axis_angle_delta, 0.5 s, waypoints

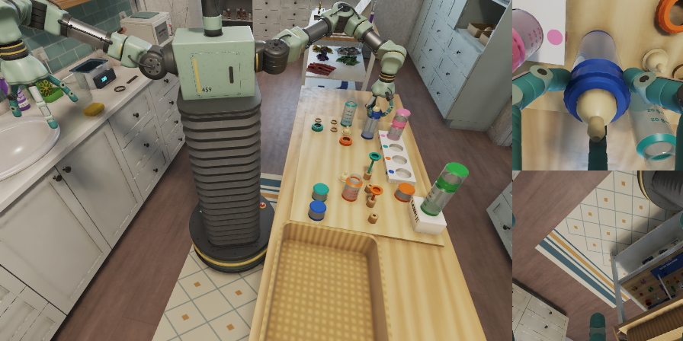R 321 -469 393, 0 0 -100, 0 100 0, 142, tips 0 -82 147, 71 41 147, -71 41 147. L 52 682 148, 0 0 -100, 34 -94 0, 50, tips 0 32 145, 27 -17 145, -30 -17 146. Base. Camera 1047 31 780, -73 8 -68, 12 99 0

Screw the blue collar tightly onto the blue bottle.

right position: 0.0 0.1 0.0; rotation: 0.68 0.73 -0.02 0.1
left position: 0.0 0.0 1.0; rotation: 1.00 0.08 0.00 0.1; gripper: 6.2; thumb: 0.0 0.8 0.0; index: 0.8 -0.4 0.1; middle: -0.7 -0.4 0.1
